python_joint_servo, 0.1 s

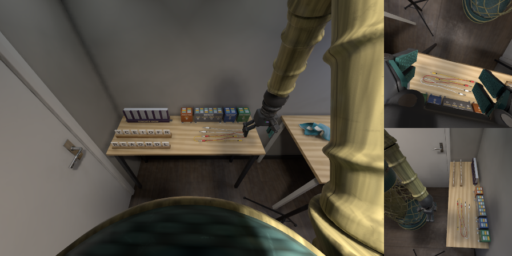R joints 141 -6 -15 122 34 -25 -40, 613 -312 1119, 0 0 -100, 0 100 0, 112. Torso joints 845. Base. Head 2 48. Camera 129 1 1692, 67 2 -74, 3 -100 0
arm.servo_j([2.461, -0.097, -0.260, 2.123, 0.594, -0.435, -0.695])
arm.gripper.move(0.112)
torso.move(0.845)
base.move(0.000, 0.000, 0.000)
head.move(0.035, 0.838)

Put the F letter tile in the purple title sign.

arm.servo_j([2.462, -0.099, -0.260, 2.124, 0.594, -0.435, -0.694])
base.move(0.025, 0.001, 0.113)
